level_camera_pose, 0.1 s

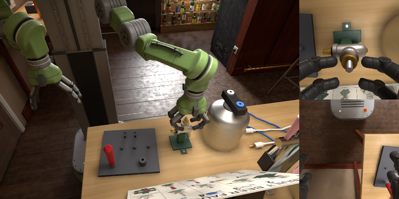R -330 447 490, 0 100 0, 98 0 20, 126, tips 18 -74 147, 18 74 147, -18 74 147, -18 -74 147. L 135 521 433, 0 100 0, 100 1 9, 33, tips 19 24 130, 18 -24 130, -18 -22 130, -18 23 130. Base. Camera 644, 0 67 74, 100 0 0
R417612372500600500598500520126t500500500i500500500m500500500r500500500 L534630358500600500600501509033t500500500i500500500m500500500r500500500 B500500500

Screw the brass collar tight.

R417612373 L536630359500600500583500555031i500501500m500499500
